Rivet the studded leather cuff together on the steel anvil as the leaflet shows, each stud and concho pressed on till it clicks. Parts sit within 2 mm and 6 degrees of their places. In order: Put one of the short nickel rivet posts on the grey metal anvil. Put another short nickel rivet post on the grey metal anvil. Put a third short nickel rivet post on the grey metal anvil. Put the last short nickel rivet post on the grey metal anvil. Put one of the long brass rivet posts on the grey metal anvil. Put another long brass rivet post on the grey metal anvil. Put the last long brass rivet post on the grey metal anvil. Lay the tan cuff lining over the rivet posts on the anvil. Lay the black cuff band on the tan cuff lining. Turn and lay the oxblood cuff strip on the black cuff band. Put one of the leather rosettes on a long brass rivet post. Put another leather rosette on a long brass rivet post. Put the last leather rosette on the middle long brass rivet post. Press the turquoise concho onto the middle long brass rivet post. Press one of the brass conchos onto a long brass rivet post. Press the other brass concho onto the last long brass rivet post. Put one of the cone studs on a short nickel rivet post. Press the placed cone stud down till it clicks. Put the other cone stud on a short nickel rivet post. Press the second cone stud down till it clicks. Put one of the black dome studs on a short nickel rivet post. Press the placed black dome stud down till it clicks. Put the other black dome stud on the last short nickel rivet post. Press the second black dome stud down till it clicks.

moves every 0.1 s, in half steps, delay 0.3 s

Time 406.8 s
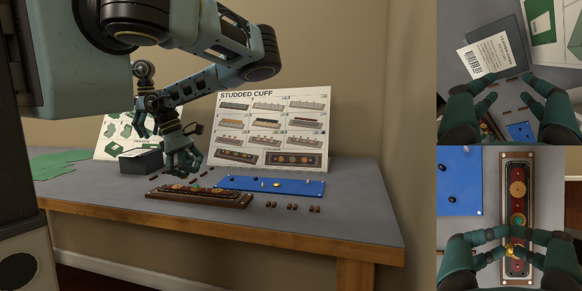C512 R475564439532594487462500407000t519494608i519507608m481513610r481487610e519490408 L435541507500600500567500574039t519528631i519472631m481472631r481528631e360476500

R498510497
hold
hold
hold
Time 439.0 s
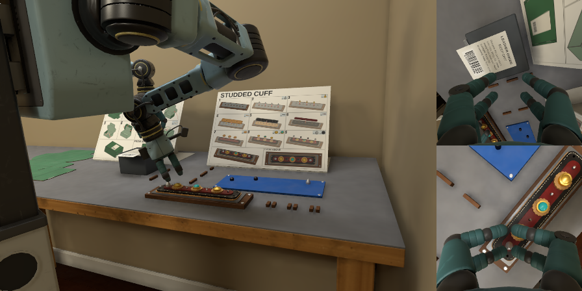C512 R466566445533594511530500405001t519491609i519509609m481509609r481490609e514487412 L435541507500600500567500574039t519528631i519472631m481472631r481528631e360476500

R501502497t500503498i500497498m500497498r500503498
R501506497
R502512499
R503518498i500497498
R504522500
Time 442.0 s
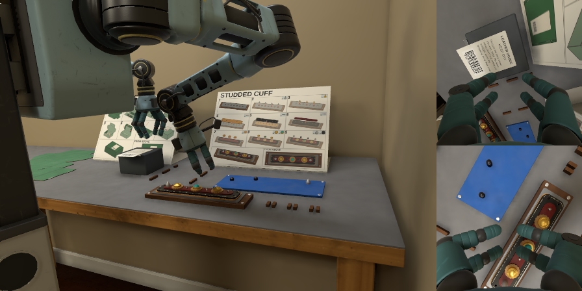C512 R494561445533594504510500401019t519482609i519517609m481517609r481483609e530481398 L435541507500600500567500574039t519528631i519472631m481472631r481528631e360476500

R642500497502530499500
R641500496502530499500
R641500496500528500500
R641498496499528498500e513494471
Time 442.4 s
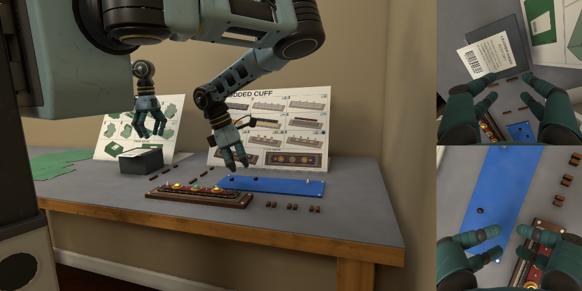C512 R518561445534594498493500400019t519482609i519517609m481517609r481483609e537479387 L435541507500600500567500574039t519528631i519472631m481472631r481528631e360476500

R642500497501528497500e507496484 Le504496502
R637504498501528497500
R626512498502526499500
R606520496502522499500
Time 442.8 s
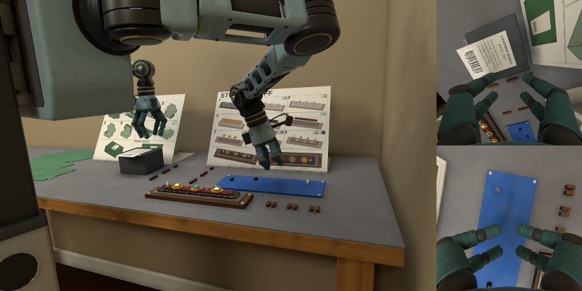C512 R541562445533594492477499403019t519482609i519517609m481517609r481483609e539478381 L435541507500600500567500574039t519528631i519472631m481472631r481528631e359477500

R575524496502516499500
R546526498501510497500
R521524499
R506520499
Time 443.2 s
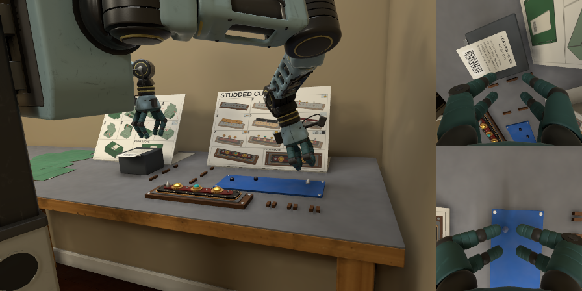C512 R560564445531594488464500407019t519482609i519517609m481517609r481483609e539481381 L435541507500600500567500574039t519528631i519472631m481472631r481528631e360476500

R499514498
R499508498
hold
hold
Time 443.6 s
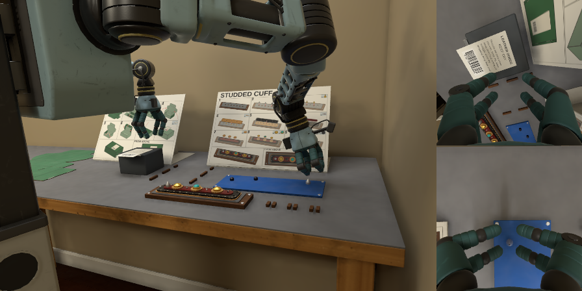C512 R563568445532594487462500408019t519482609i519517609m481517609r481483609e538483383 L435541507500600500567500574039t519528631i519472631m481472631r481528631e360476500

hold
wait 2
R501510497
R501520497
R501526497
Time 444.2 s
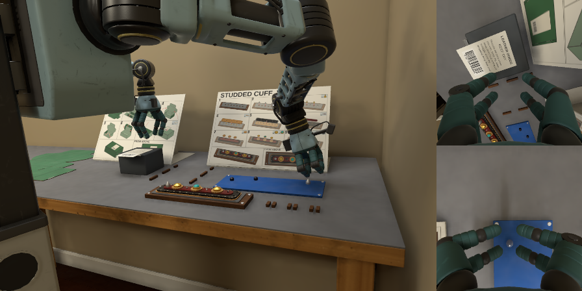C512 R563568445532594487462500407019t519482609i519517609m481517609r481483609e538483383 L435541507500600500567500574039t519528631i519472631m481472631r481528631e360476500

R500522496
R500516496
R501510497
R499506498
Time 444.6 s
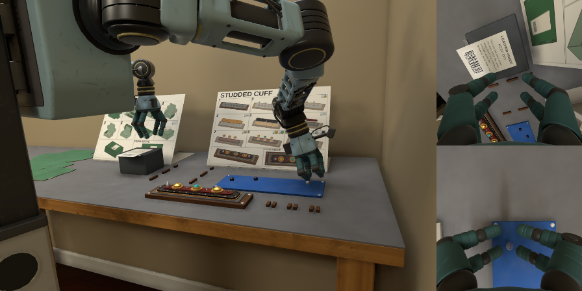C512 R563572445532594487462500408019t519482609i519517609m481517609r481483609e537485384 L435541507500600500567500574039t519528631i519472631m481472631r481528631e360476500

hold
hold
hold
hold
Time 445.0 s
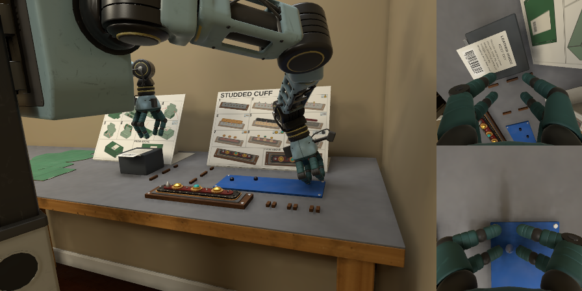C512 R563573445532594487462500407019t519482609i519517609m481517609r481483609e537486384 L435541507500600500567500574039t519528631i519472631m481472631r481528631e360476500

Rt500505500i500495500m500495500r500505500
hold
Rt500505500i500495500m500495500r500505500
Rt500505500i500495500m500495500r500505500
Rt500505500i500495500m500495500r500505500
Rt500505500i500495500m500495500r500505500
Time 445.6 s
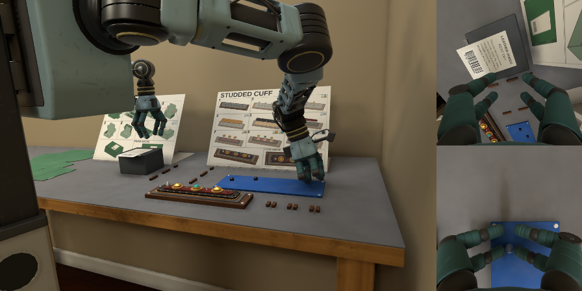C512 R563573445532594487462500407008t519488609i519512609m481512609r481487609e537486384 L435541507500600500567500574039t519528631i519472631m481472631r481528631e360476500

Rt500505500i500495500m500501500r500500499
Rt500500499i500499499m500499499r500501499
Rt500500498i500498497m500496497r500504497
Rt500500499i500499498m500496498r500504498
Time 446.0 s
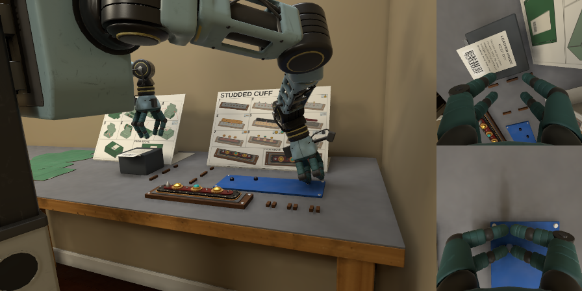C512 R563573445532594487462500407000t519493609i519508609m481510610r481490610e537486384 L435541507500600500567500574039t519528631i519472631m481472631r481528631e360476500

Rt500501499i500498498m500495497r500505497
Ri500498498
Rt500502499i500497498m500495497r500505497
Rt500500501i500499500m500497498r500503498
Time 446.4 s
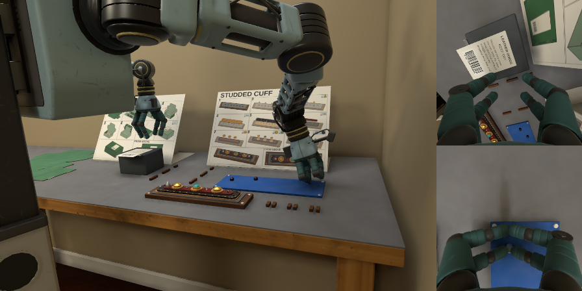C512 R563573445532594487462500407000t519493609i519507608m481510609r481490609e537486384 L435541507500600500567500574039t519528631i519472631m481472631r481528631e360476500

Ri500500501
R501498497i500500499
R501494497t500500499i500500499
R501486497t500502498i500497498m500495497r500506497
R499476498t500504497i500494496m500492495r500508495
R499468498i500494496m500492494r500508494
R496460498t500501500i500499499m500496497r500504497
R486460492t500499500i500501500m500497498r500503498
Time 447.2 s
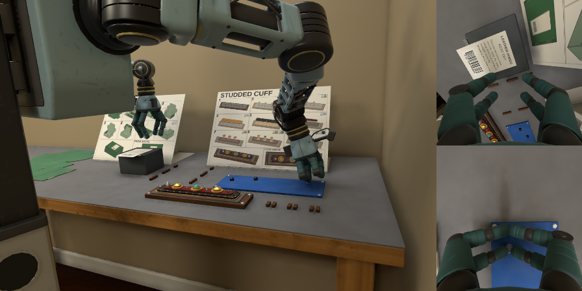C512 R563571444532594487462500407000t519494607i519506607m481510609r481491609e538485383 L435541507500600500567500574039t519528631i519472631m481472631r481528631e360476500

R468462487t500499500
R438468475
R404474463t500501499i500498499m500496497r500504497
R383484455t500503498i500495497m500493495r500507495
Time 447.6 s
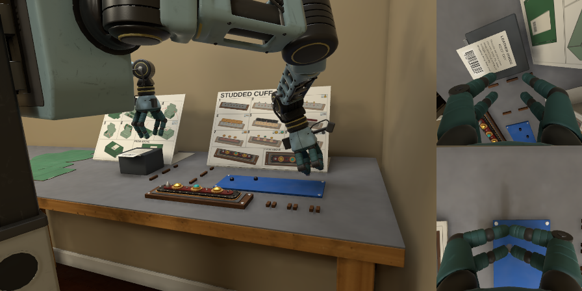C512 R561566444532594487462501407000t519493608i519507608m481510609r481490609e539481381 L435541507500600500567500574039t519528631i519472631m481472631r481528631e360476500

R372492452t500504498i500494496m500492494r500508494
R369496451t500502499i500497498m500494496r500506496e503492493
R369498451t500499501i500501500m500497498r500503498
R368500450
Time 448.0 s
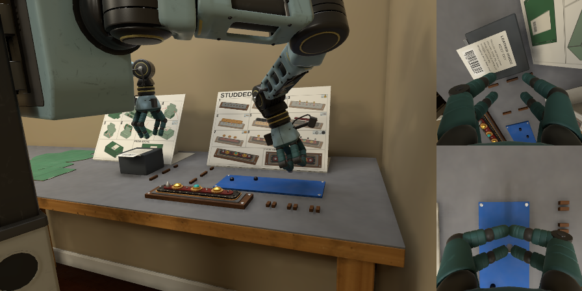C512 R544562438532594488462501407000t519494607i519506607m481510609r481491609e541479376 L435541507500600500567500574039t519528631i519472631m481472631r481528631e360476500

R369502451
R380506454
R396510461t500502498i500497498m500495496r500505496
R423514470t500504497i500494496m500492494r500508494
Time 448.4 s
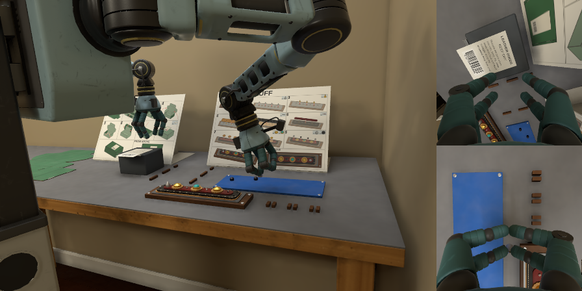C512 R520562429533594488462501407000t519493608i519507608m481510609r481490609e541479377 L435541507500600500567500574039t519528631i519472631m481472631r481528631e360476500

R449516478
R471516487t500500501i500499499m500496497r500504497
R489516493t500499501i500501501m500497498r500503498
R495514496
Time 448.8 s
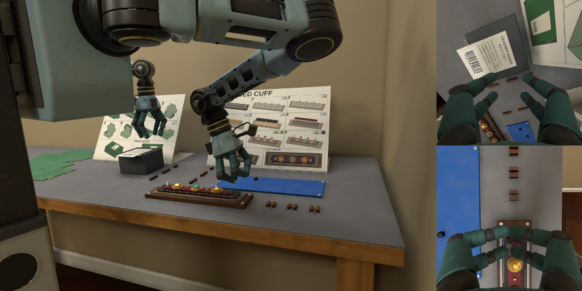C512 R508564425532594488462501407000t519494607i519506607m481510609r481491609e539482381 L435541507500600500567500574039t519528631i519472631m481472631r481528631e360476500

hold
R499504498t500501499i500498499m500496497r500504497
Rt500503498i500496497m500493495r500507495
Rt500504497i500494496m500492494r500508494
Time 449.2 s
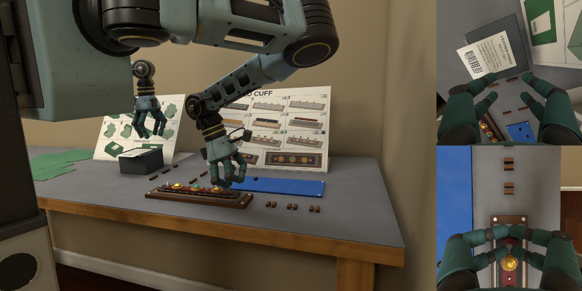C512 R507566424532594487462500408000t519493608i519507608m481510609r481490609e539484382 L435541507500600500567500574039t519528631i519472631m481472631r481528631e360476500

Rt500502499i500497498m500494496r500506496
Rt500499500i500501500m500497498r500503498
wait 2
Rt500501499i500498499m500496497r500504497
R501500497t500503498i500495497m500493495r500507495
R502502499t500504498i500494496m500492494r500508494
Rt500502499i500497498m500494496r500506496
R502504499t500499501i500501501m500497498r500503498
R501504497
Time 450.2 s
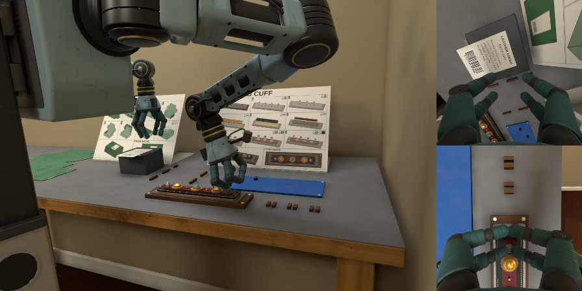C512 R507567424532594487462500408000t519494607i519505607m481510609r481491609e539484382 L435541507500600500567500574039t519528631i519472631m481472631r481528631e360476500

R501506497
R501506497
Rt500502499i500497498m500495497r500505497
Rt500504497i500494495m500492494r500508494
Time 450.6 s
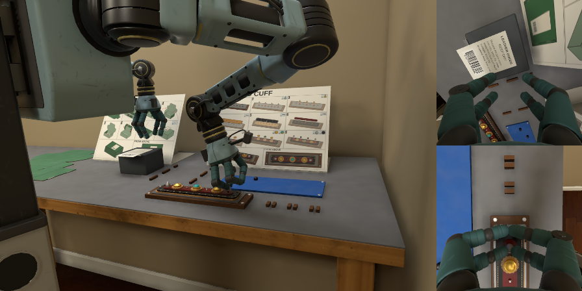C512 R507568424532594487462500407000t519492608i519507608m481510609r481490609e539484382 L435541507500600500567500574039t519528631i519472631m481472631r481528631e360476500

Rr500508494
Rt500501500i500500499m500496498r500504498
Rt500499501i500501501m500498499r500502499
Ri500501501
Rr500503498
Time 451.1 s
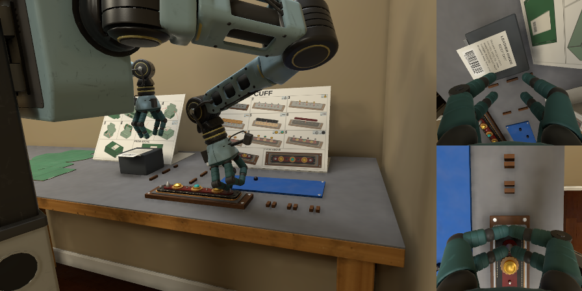C512 R507568424532594487462500407000t519492608i519507608m481510609r481491609e539484382 L435541507500600500567500574039t519528631i519472631m481472631r481528631e360476500

hold
Rt500499500i500501500m500499499r500501499
Rt500496501i500505501m500502500r500498500
Rt500494501i500507501m500504500r500495500
Rm500505500r500495500
Rt500497500
R499498498
hold
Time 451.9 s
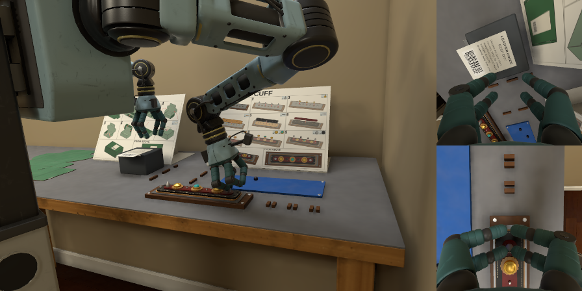C512 R507568424532594487462500407009t519487609i519513609m481513609r481487609e539484382 L435541507500600500567500574039t519528631i519472631m481472631r481528631e360476500

hold
R499496498
R501492497
R501486497
R501484497
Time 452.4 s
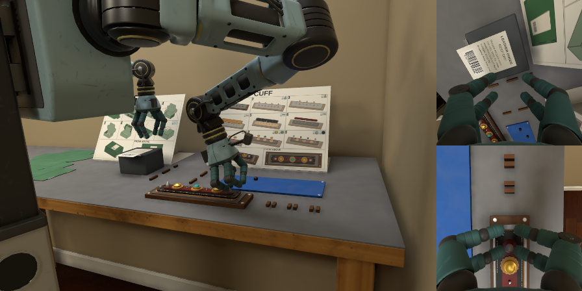C512 R507568424532594487462500407012t519486609i519514609m481515609r481485609e538484382 L435541507500600500567500574039t519528631i519472631m481472631r481528631e360476500

R501486497
hold
hold
hold
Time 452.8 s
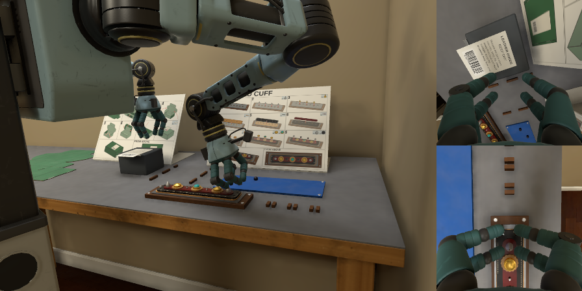C512 R507566424532594487462500407012t519486609i519514609m481515609r481485609e539483381 L435541507500600500567500574039t519528631i519472631m481472631r481528631e360476500

Rt500505500i500495500m500495500r500505500
hold
Rt500505500i500495500m500495500r500505500
Rt500505500i500495500m500495500r500505500
Rt500505500i500495500m500495500r500505500
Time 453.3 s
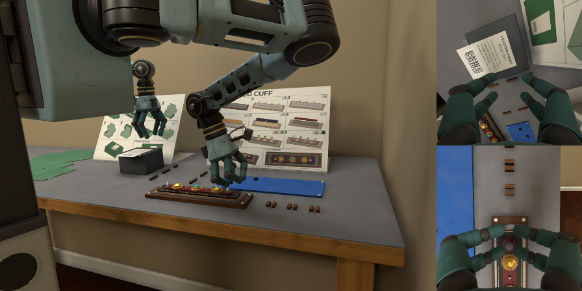C512 R507565424532594487462500407005t519489609i519511609m481512609r481489609e539483381 L435541507500600500567500574039t519528631i519472631m481472631r481528631e360476500

Ri500496500m500495500r500505500
Rt500503498i500496497m500496498r500504497
R499504498i500496497m500497498r500503498
R501508497
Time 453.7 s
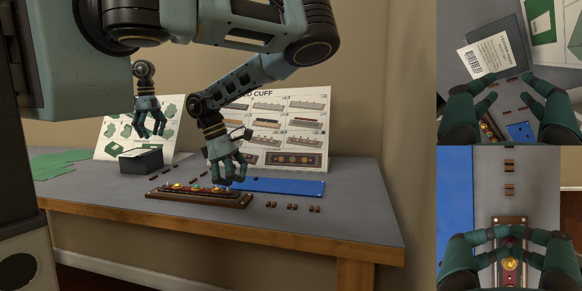C512 R507565424532594487462500407000t519494610i519507610m481507610r481494610e539483381 L435541507500600500567500574039t519528631i519472631m481472631r481528631e360476500

R501514497t500502499
R502520496i500497498m500498498
R502524496t500501499
R504530495i500498498
R506532494
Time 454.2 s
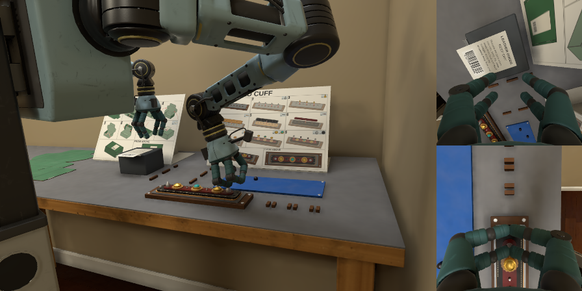C512 R507567424532594487462500408000t519494609i519506609m481507608r481494609e539484381 L435541507500600500567500574039t519528631i519472631m481472631r481528631e360476500

R506534494m500497501
hold
hold
R503500501500500500500t500501499
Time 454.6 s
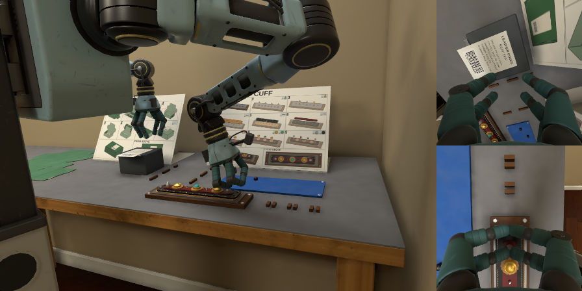C512 R508568424531594488462501407000t519494609i519507609m481507605r481493605e539484380 L435541507500600500567500574039t519528631i519472631m481472631r481528631e360476500

Rt500499499i500500499m500498504r500502504
Rt500497500i500502500m500499505r500500505
Rt500497500i500503500m500500503r500498503
Rm500500503
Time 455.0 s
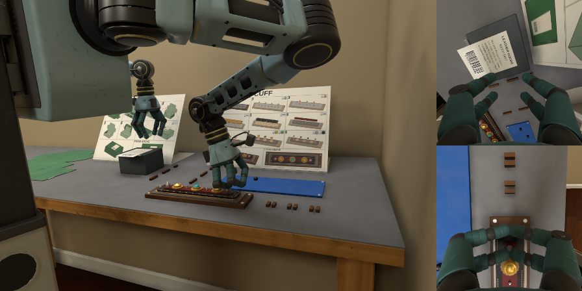C512 R508568424528595489462501407000t519494609i519507609m481508606r481494606e540484379 L435541507500600500567500574039t519528631i519472631m481472631r481528631e360476500

R501504497i500501500m500500503
R501502497m500500504r500499501
R501500497
R500498496t500501500i500499500
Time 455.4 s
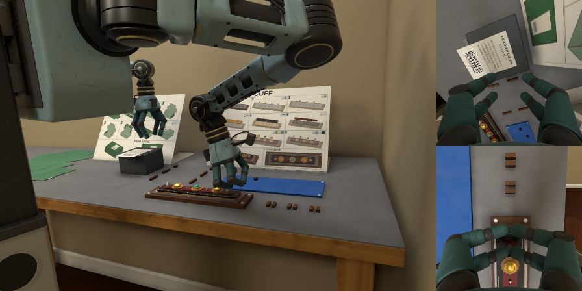C512 R508568424529595489462501407002t519491609i519509609m481508607r481492609e539484380 L435541507500600500567500574039t519528631i519472631m481472631r481528631e360476500

Rt500496500i500504500m500505503r500495500
R500492496498502497500t500492500i500508500m500512502r500491500
R498482497497502495500i500508500m500511500
R496468498m500506498
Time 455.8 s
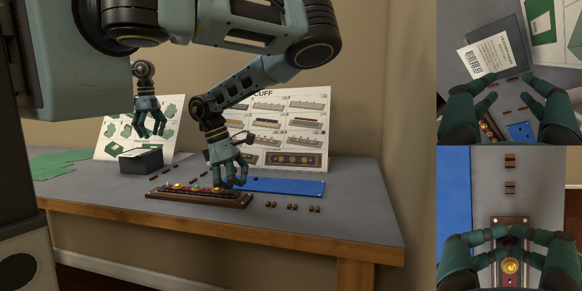C512 R508568424530595489462501407002t519491609i519509609m481508610r481491610e539484380 L435541507500600500567500574039t519528631i519472631m481472631r481528631e360476500

R497460499498500497500t500498500m500501498
R500468512
R503480531
R506492567
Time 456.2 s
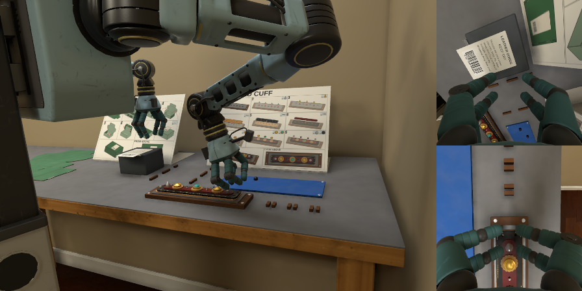C512 R508564424532594487462501408018t519483609i519517609m481518610r481483610e539482380 L435541507500600500567500574039t519528631i519472631m481472631r481528631e360476500

R508498601
R508500624
R506504632 L499500498
R506510623
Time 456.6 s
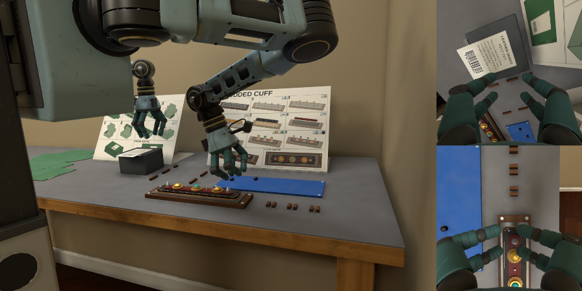C512 R508561433532594486462500408019t519482609i519518609m481518609r481483610e537482386 L435541507500600500567500574039t519528631i519472631m481472631r481528631e360476500

R505518607
R505524577
R504526549
R503524524
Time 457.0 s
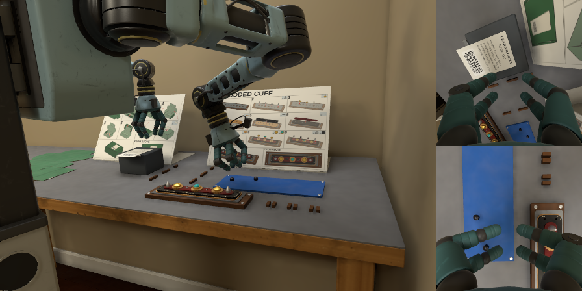C512 R509562452532594486461499408019t519482609i519518609m481518609r481483610e528485400 L435541507500600500567500574039t519528631i519472631m481472631r481528631e360476500

R501522509
R500516500
R501510497
R501506497
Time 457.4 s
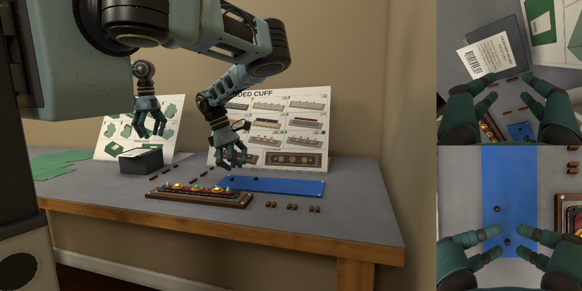C512 R510566461532594486462499408019t519482609i519518609m481518609r481483610e524487404 L435541507500600500567500574039t519528631i519472631m481472631r481528631e360476500

R501502497
hold
hold
hold
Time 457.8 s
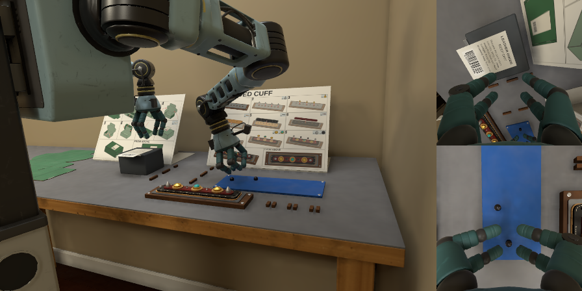C512 R510568461532594487462500408019t519482609i519518609m481518609r481483610e523488404 L435541507500600500567500574039t519528631i519472631m481472631r481528631e360476500

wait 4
R502510496
R503522498
R503526498
R501522497
R501516497
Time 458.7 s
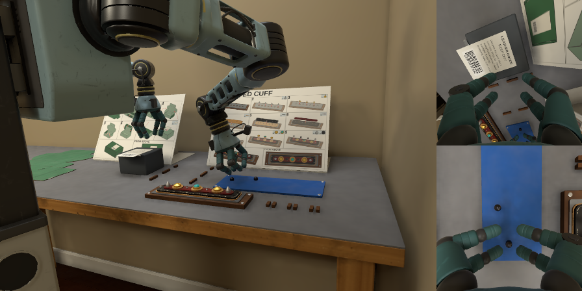C512 R510570461532594487462500408019t519482609i519518609m481518609r481483610e523489404 L435541507500600500567500574039t519528631i519472631m481472631r481528631e360476500

R501510497
R501506497
hold
hold
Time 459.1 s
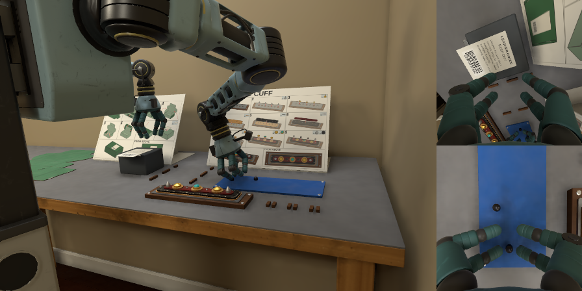C512 R511573461532594487462500408019t519482609i519518609m481518609r481483610e522491404 L435541507500600500567500574039t519528631i519472631m481472631r481528631e360476500

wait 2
Rt500505500i500495500m500495500r500505500
R498500497
Rt500505500i500495500m500495500r500505500
Rt500505500i500495500m500495500r500506500
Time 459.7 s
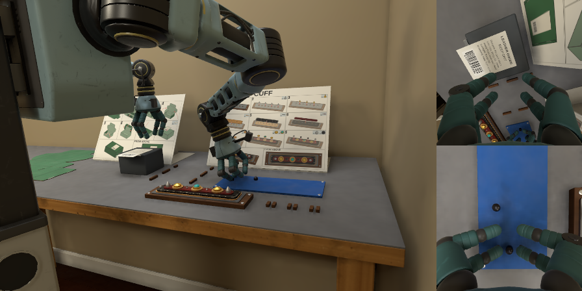C512 R511573461532594487462500408017t519483609i519517609m481517609r481483610e522491404 L435541507500600500567500574039t519528631i519472631m481472631r481528631e360476500

R499498498t500505500i500495500m500495500r500505500
Rt500505500i500495500m500495500r500505500
Rt500505500i500495500m500500499r500500499
Rt500502500i500497500m500499499r500501499
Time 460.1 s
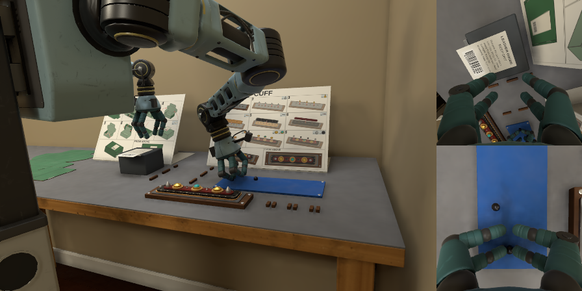C512 R510573461532594487462500408002t519491609i519510609m481511610r481490610e522491404 L435541507500600500567500574039t519528631i519472631m481472631r481528631e360476500

Rt500500498i500498498m500497497r500504497
Rt500500498i500499498m500496498r500504498
Rt500500499
hold
